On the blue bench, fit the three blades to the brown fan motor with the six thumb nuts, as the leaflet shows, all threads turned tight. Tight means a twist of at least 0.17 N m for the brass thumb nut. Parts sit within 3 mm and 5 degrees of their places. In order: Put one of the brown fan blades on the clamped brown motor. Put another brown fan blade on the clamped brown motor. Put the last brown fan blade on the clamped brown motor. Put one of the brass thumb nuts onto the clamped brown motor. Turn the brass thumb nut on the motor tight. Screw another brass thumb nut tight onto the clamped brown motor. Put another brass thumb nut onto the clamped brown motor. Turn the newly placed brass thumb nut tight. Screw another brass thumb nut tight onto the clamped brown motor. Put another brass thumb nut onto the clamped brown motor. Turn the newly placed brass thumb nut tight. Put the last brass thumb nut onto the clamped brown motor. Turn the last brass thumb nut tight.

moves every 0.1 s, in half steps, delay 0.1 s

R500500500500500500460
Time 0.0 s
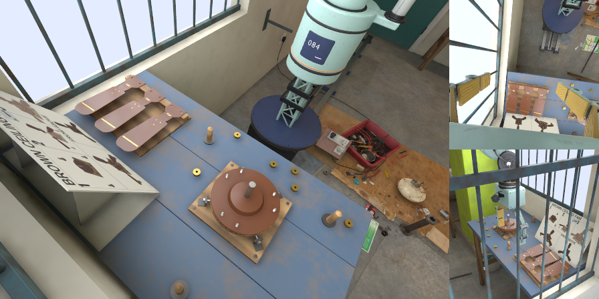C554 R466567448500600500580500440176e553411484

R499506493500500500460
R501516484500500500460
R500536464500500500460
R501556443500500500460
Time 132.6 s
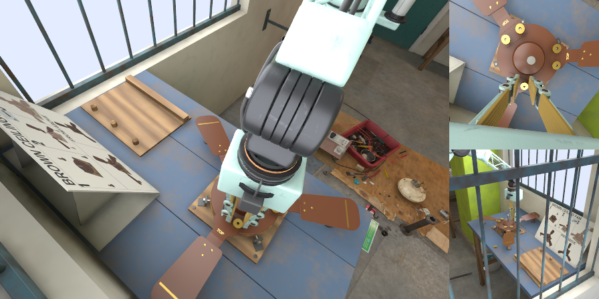C554 R523629298500600500595500468028e569481387

R479500453
R492500458
R514500482
R525500516
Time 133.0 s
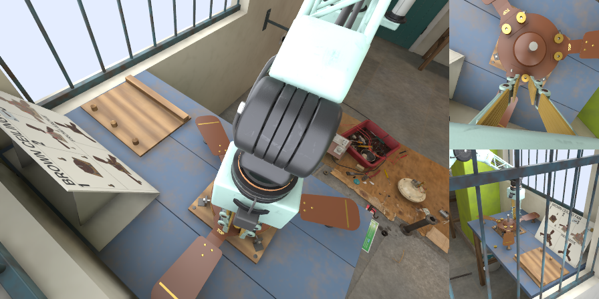C554 R521629291501600501595499468027e568488383

R522500541
R505500542
R485498519
R472500484
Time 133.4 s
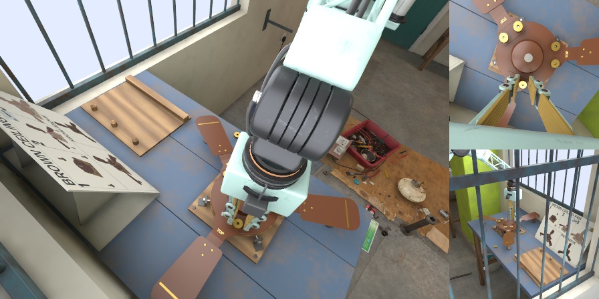C554 R524629298499600499595501468027e569480387

R477500457
R492502458
R515502481
R527500515
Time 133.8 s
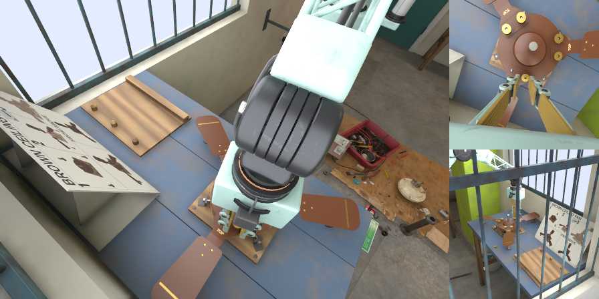C554 R521629291501600501595499468026e568489384

R524500544
R506498544
R485498519
R472500481
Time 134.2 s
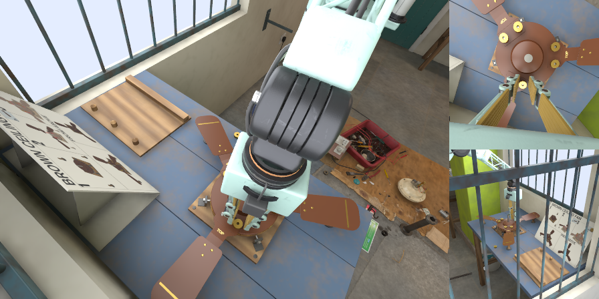C554 R524629298499600499595501468027e569481387

R476502456
R494502459
R515502481
R528500516
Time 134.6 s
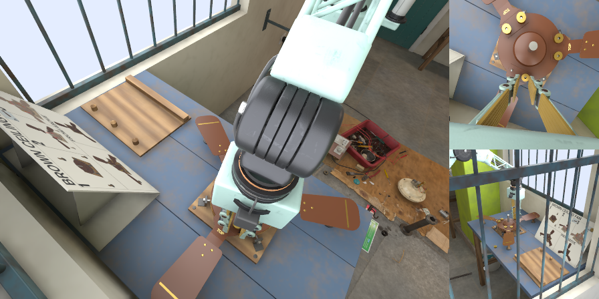C554 R521630291501600501595499468026e568489383

R523498543
R506498544
R485498519
R474500482
